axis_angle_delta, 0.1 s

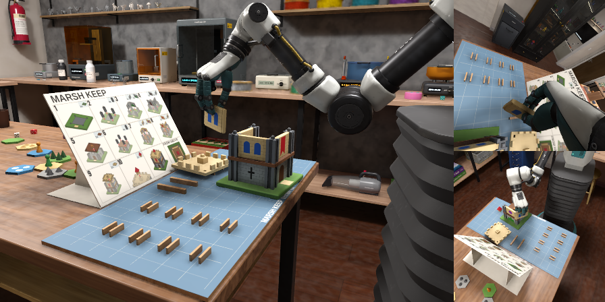R 549 -231 228, 6 -6 -100, 70 72 0, 8, tips 15 34 124, 24 56 126, 6 57 125, -10 43 56, -22 42 51. Base. Camera 298 583 357, 25 -93 -27, -97 -26 0

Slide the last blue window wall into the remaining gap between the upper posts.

position: -3.4 -3.8 0.7; rotation: -0.05 -0.03 1.00 7.5; gripper: 0.0; thumb: 0.1 1.0 -0.3; index: -0.1 -0.5 -0.2; middle: 0.0 -0.3 -0.1; ring: 0.0 0.0 0.0; little: 0.1 0.0 0.1
base: 0.0 0.0 0.0
